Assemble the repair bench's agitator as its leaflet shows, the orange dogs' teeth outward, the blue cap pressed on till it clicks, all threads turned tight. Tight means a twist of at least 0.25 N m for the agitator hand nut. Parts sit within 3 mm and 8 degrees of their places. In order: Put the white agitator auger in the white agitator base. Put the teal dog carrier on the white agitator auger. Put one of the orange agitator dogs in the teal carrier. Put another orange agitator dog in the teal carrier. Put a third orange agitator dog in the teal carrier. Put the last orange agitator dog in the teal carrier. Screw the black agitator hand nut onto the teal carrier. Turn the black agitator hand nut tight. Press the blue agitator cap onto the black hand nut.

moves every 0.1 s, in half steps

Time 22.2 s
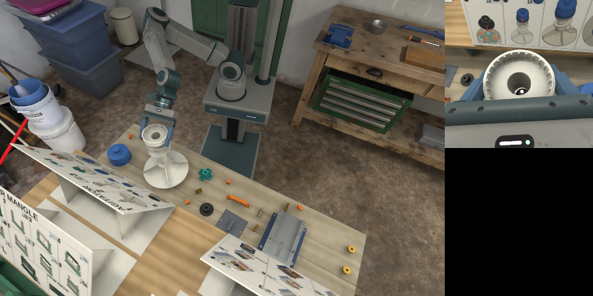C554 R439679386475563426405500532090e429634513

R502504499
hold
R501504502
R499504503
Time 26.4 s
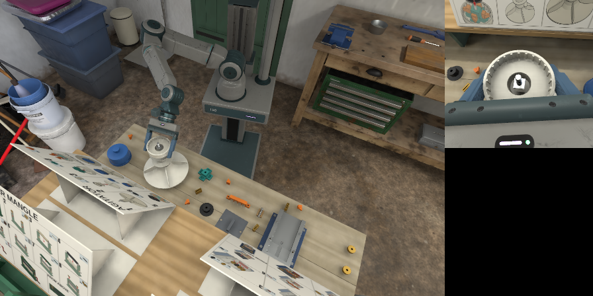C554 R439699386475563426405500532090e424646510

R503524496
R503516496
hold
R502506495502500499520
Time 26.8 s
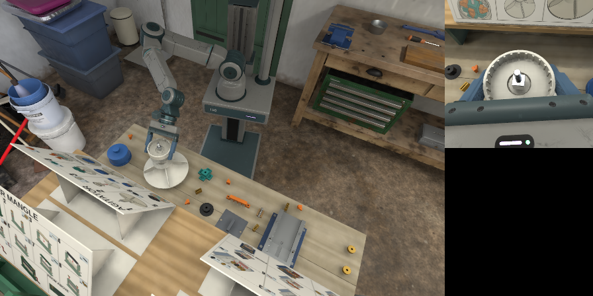C554 R439701386475562426405500532093e423648510

hold
hold
hold
hold
hold
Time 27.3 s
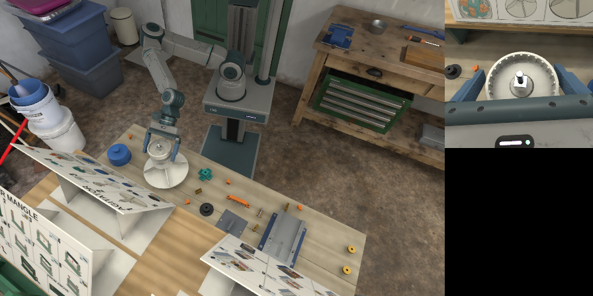C554 R440702386475563427405500532110e423648509

R500470500500502500500
R502438499
R504414500502504499500e526438508
R510408502504506498460e529436504
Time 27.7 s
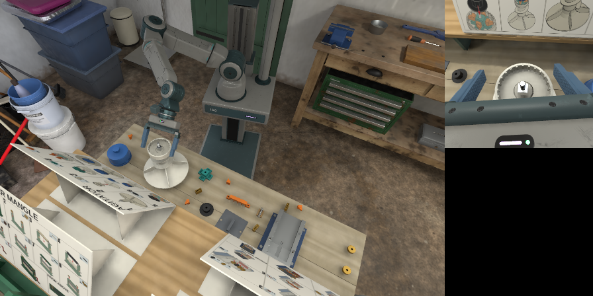C554 R440690386474563427406500534110e427639510

R544434503504506498460
R580472504505508497460
R597506502505510497480
R601524502505510497500e518472431
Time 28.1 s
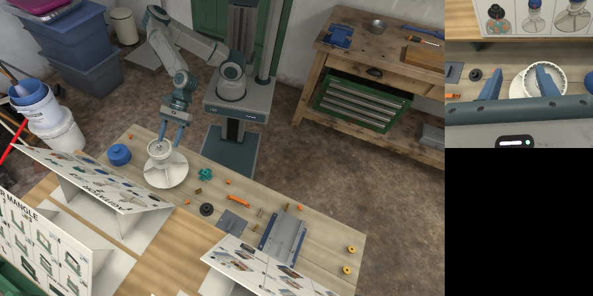C554 R454682387470566431408500540050e432628504

R597538504505508497500e516482423
R592548502505508497500e518486413
R581564503505510497500e518496405
R571578504507510497500e517510401
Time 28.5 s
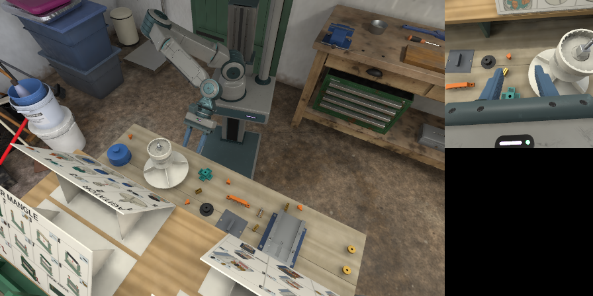C554 R474693387467569436411500546050e436625485

R553588503507510497500e511526404
R538594501505510497500e505540409
R525592501505508497500e503548423
R517584503505508497500e500552436
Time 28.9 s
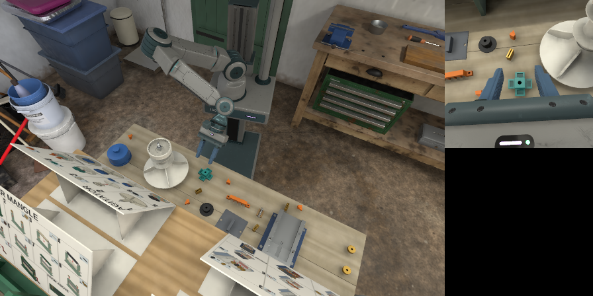C554 R483713388464573442415500553050e438633466

R510564502e498544454
R505544502502504499500e499528471
R501522502e500514487
Re498504496
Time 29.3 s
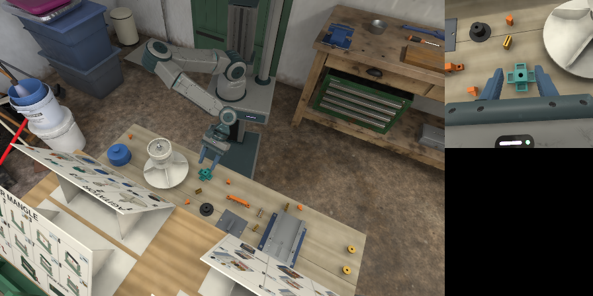C554 R485723388462574444417500555050e438640459

R500500500
hold
R499504498
R495520494499500498500
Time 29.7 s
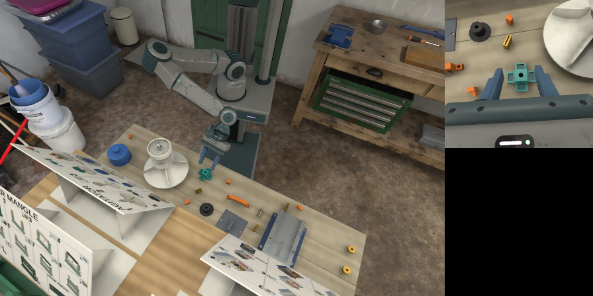C554 R485723388462574444417499555050e438640458

R489538487
R489546490501502497500
R492542493
R496532497
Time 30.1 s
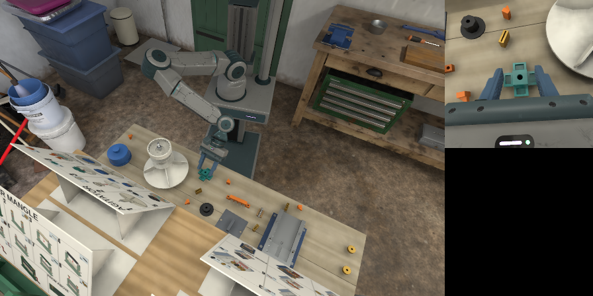C554 R483732386463575445417501556050e437646455

R500524500
R500514500
hold
hold
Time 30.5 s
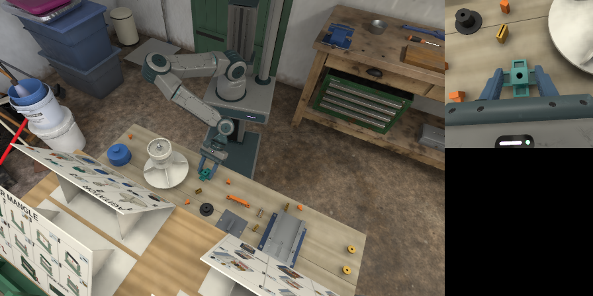C554 R483735386463575445417501556050e437649454

R498498501500500500460
R498498501500500500460
R500500500500500500460
R500500500500500500490
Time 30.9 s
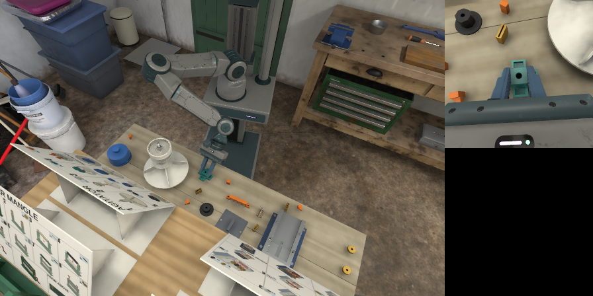C554 R483735386463575445417501556025e436649454

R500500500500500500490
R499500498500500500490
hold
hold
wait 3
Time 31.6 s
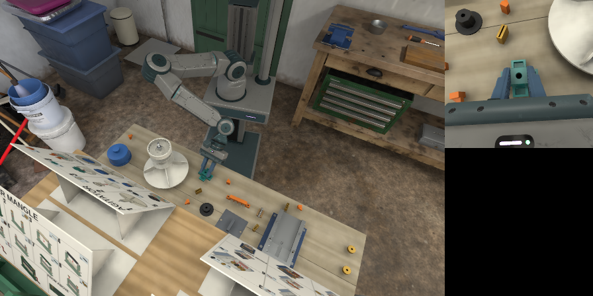C554 R483735386463575445417501556025e437649454

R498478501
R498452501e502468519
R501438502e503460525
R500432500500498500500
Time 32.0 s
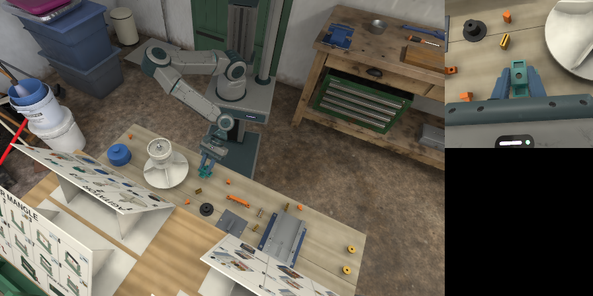C554 R483727386463575445417501556026e437643458

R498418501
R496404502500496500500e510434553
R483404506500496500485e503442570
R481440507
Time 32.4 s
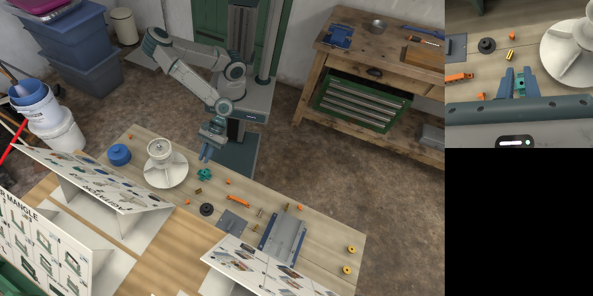C554 R481707387464575444416500554004e438629469

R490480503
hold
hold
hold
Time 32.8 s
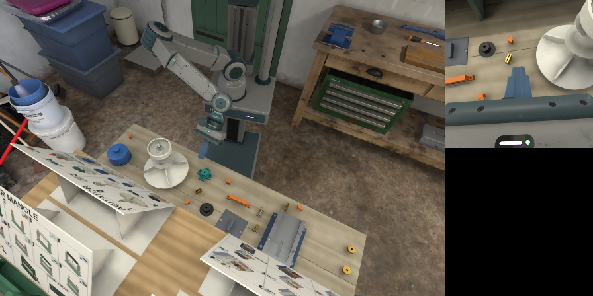C554 R480705387464575444416501554000e438628472

R506526504500498500540 B500500500
R513552505500496500540
R514566506500494500540
R514566506501494502513e490544465
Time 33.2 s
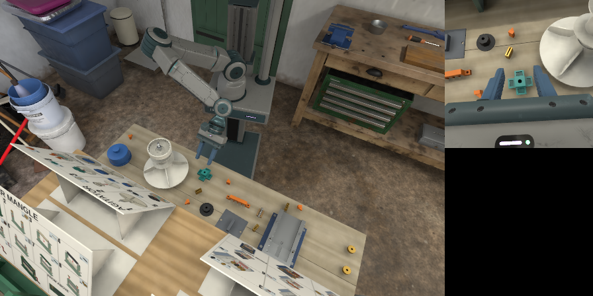C554 R483714388466575443414501552046e438632467

R509554505501496502500
R504538500500498500500
R501518502
hold
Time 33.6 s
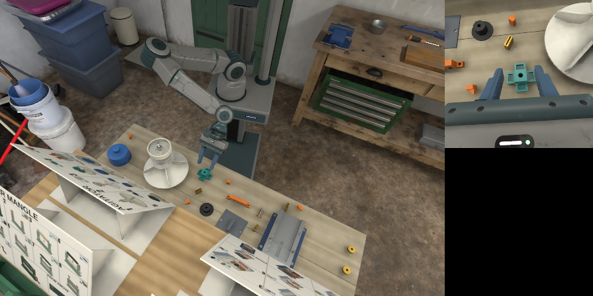C554 R484722388467574442413500550050e436639462

hold
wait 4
R497500499
hold
hold
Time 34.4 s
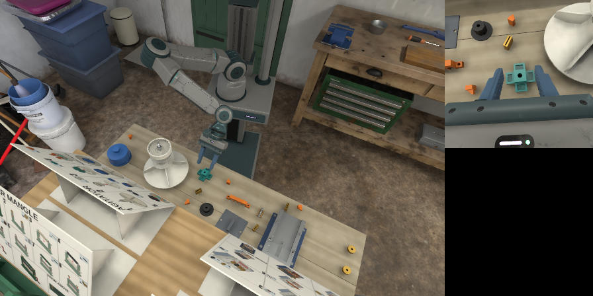C554 R484722389467575442413500550050e436639463

hold
R497522493500498500500
R491542486
R492548488500498500500
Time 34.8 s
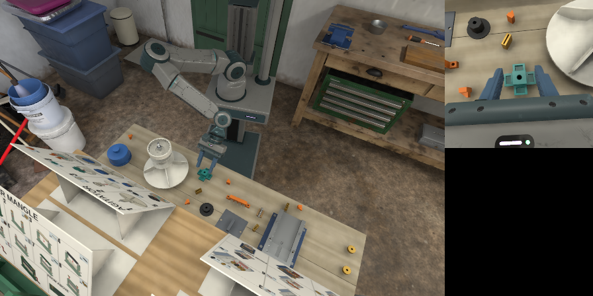C554 R482728387467575442413500549050e435642461

R497542493e490538485
R498532496
R499526498
R501514502
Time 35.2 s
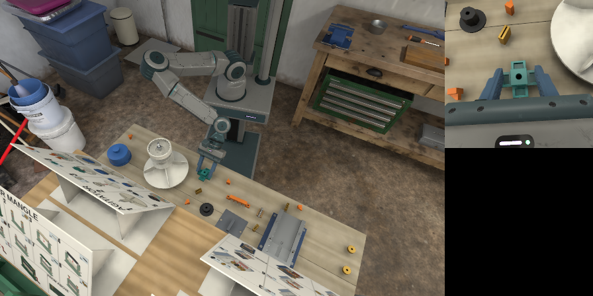C554 R482735386467575442413500549050e434649458

hold
hold
R500500500500498500460
R500500500500498500460
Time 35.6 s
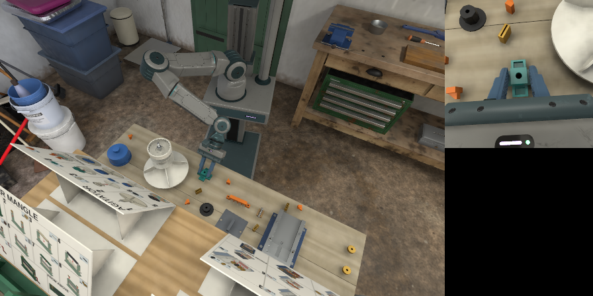C554 R482735386468575442412500548025e434649458

R500498500500500500468
hold
hold
hold
R500478500
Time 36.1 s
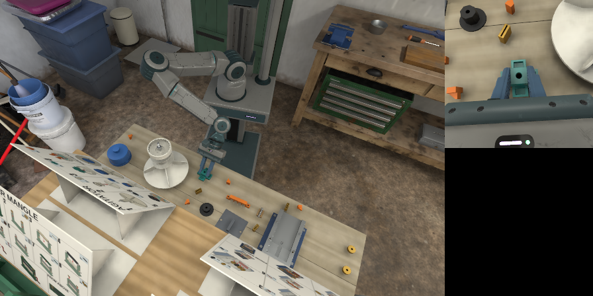C554 R482735386468575442412500548025e434649458

R500454500
R498438501
R498432501e508450531
R500418500e510444540
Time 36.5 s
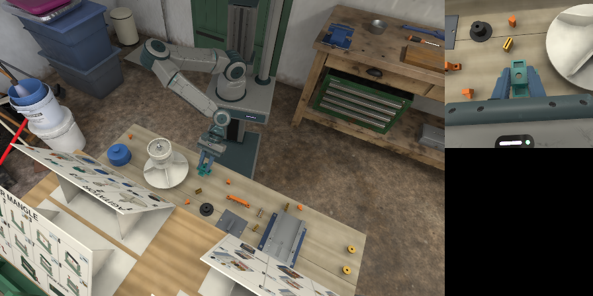C554 R482723386468575442412500548025e436639463

R496406502e513436549
R483402506e510436566
R466406512e506446581
R451414517e500458593
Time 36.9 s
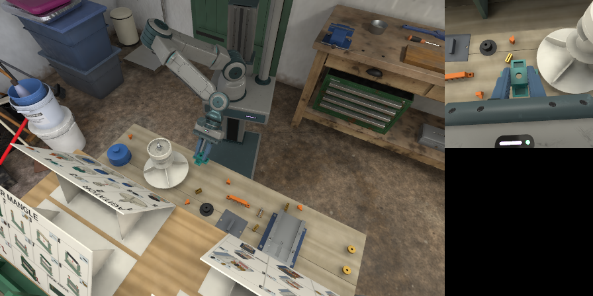C554 R478702388468575442413500548025e438626477

R442422522e498470597
R433428523e495482596
R428434526e496492593
R424438526e496502589
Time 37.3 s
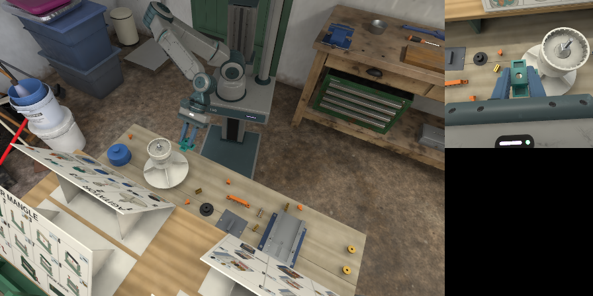C554 R465686393468575442412500548025e437621498

R422446527e494510580
R426464527
R433484523
R451506517
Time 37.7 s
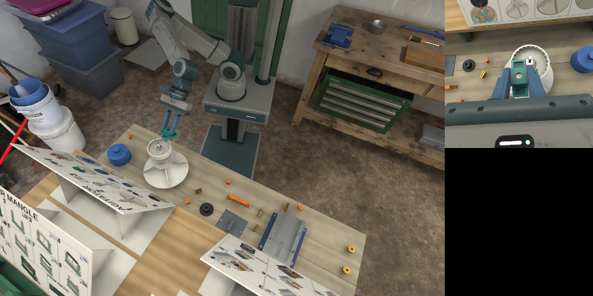C554 R449678398468575442412500548025e436624514

R471518509
R487514504
hold
hold
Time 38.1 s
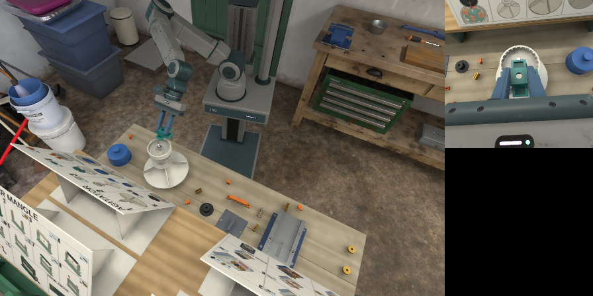C554 R445680400468574442412500548025e435626516

hold
R491502482
R482502467500498500500
R476504460e488512466
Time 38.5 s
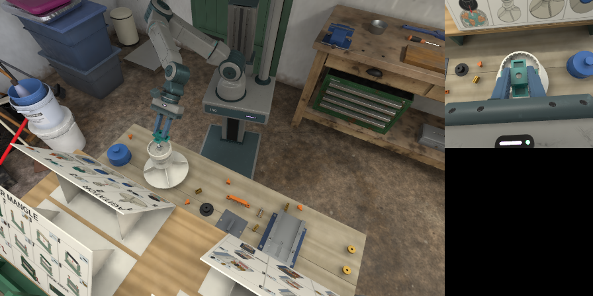C554 R442681395468575442412500548025e434627513

R478506464e487514469
R486514476e491512476
R495522489
R499524498
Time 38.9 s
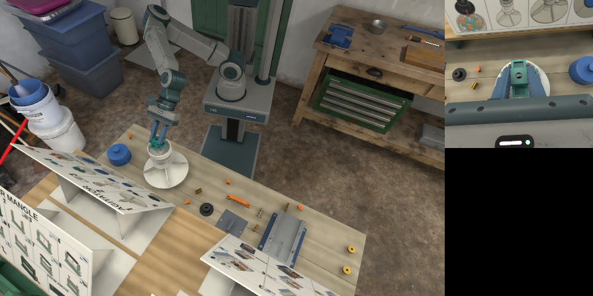C554 R440684391468574441412500548025e432629508

R500522500
R500514500
hold
hold
hold
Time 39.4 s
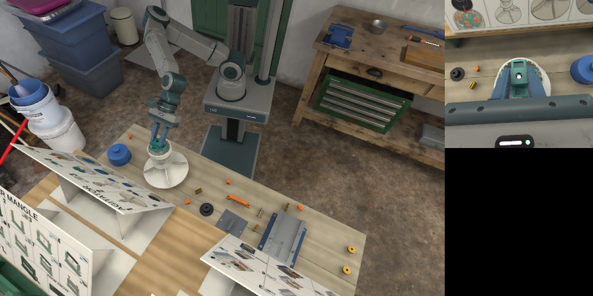C554 R440687391468574441412500548025e431630507

hold
R500500500
R500502500500502500500
R500506500
R500510500
R500510500
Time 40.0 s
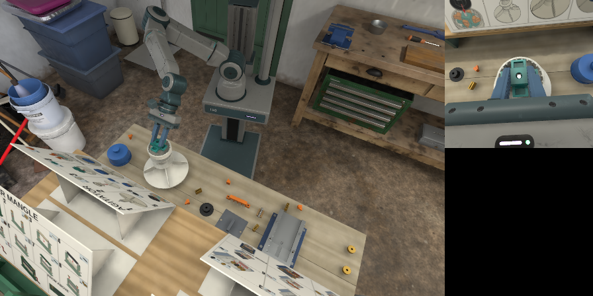C554 R440688391468574442412500548025e431630507

R498510501
R498510501
R500510500
R499510498
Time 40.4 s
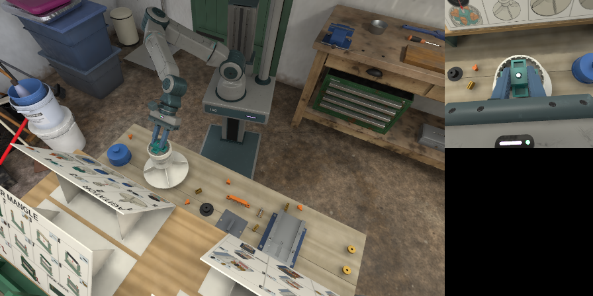C554 R440690391468574442412500548025e430631507

R499510498
R500510500
R500512500
R500512500
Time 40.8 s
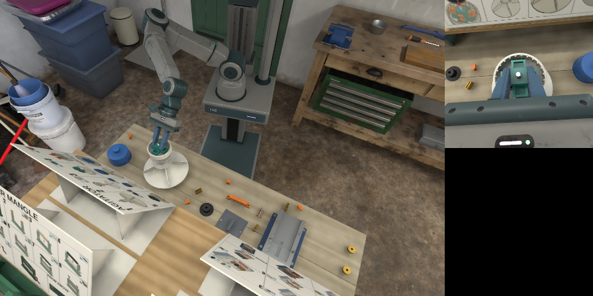C554 R440693391468574442412500548025e430632506

R500510500e495512498
hold
R500500500
hold
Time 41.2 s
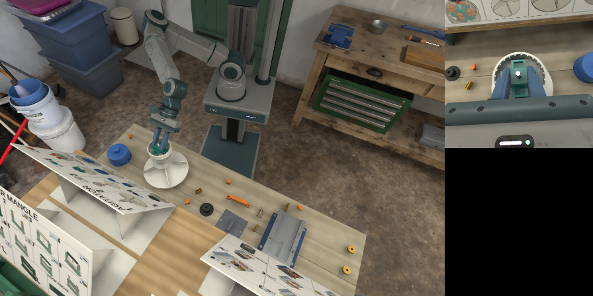C554 R440693391468574442412500548025e429633506

hold
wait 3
R498500501500500500515
hold
R498498501
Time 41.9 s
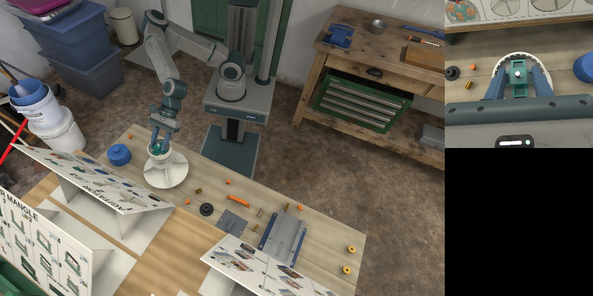C554 R440693391468574442412500548040e429633506

R500474500502502499500
R497446504504504498487
R479444521510508493500
R456462541516512488500
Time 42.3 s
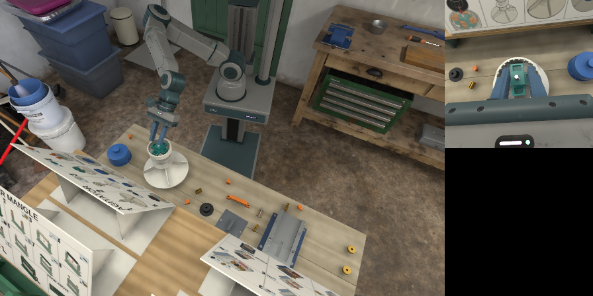C554 R438685393468577446414500551027e433628508

R437498559519514484500
R430534567518516482500e490524538
R427550569520516481500e485532534
R425552570521516483500e488530530
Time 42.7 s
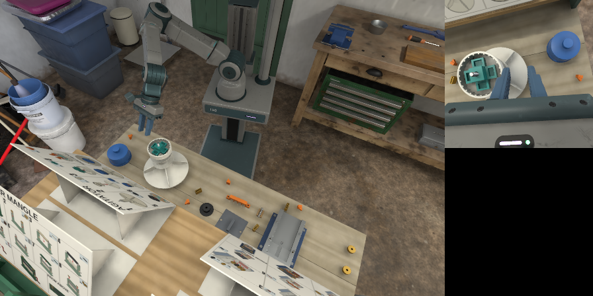C554 R423689406473588461421503561027e432631516

R427550569521516483500e490528525
R427550571521518483500e490526520
R429554570521518483500e490526516
R430556567521518483500e487530511
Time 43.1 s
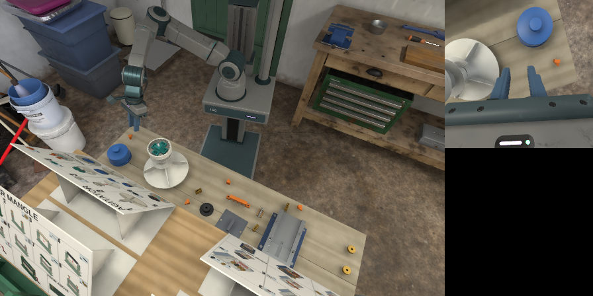C554 R407700422481596478429502571027e429637521

R433562563520518481500
R440568560520516481500
R449572551518516482500
R460570541515514484500
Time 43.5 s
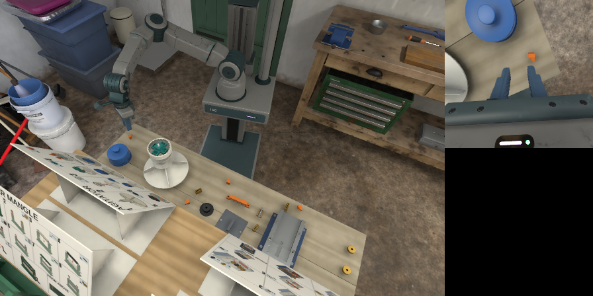C554 R394715434493600494439501579027e426645521

R474558528512512488500
R486542518507508492500e489530490
R493522508505504496500
R497508504
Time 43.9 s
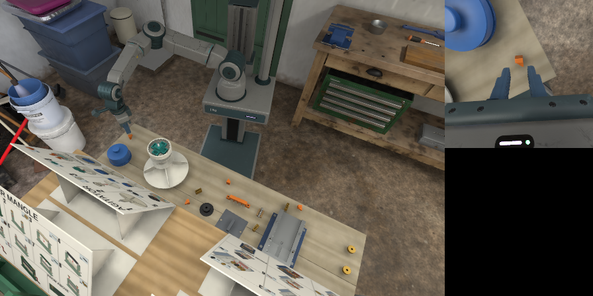C554 R390725439500600500444500583027e423652519

hold
hold
R497520499498498501500
R497542499
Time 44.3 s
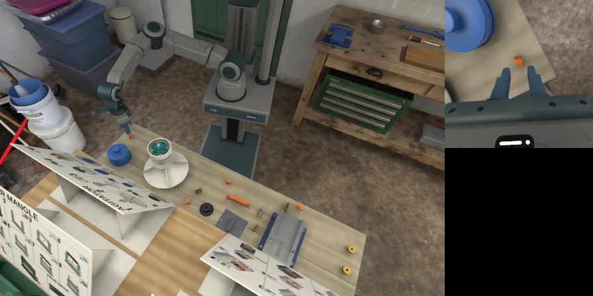C554 R390726439500600500444500583027e423652519

R500548500
R500540500500498500500
R500532500
R499524498
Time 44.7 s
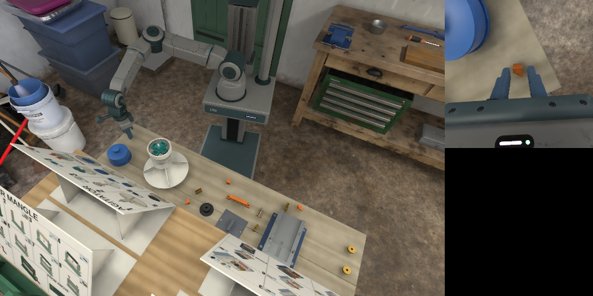C554 R390735439500600500443500582027e422656518

R500512500
hold
R500500500
R500500500500500500473
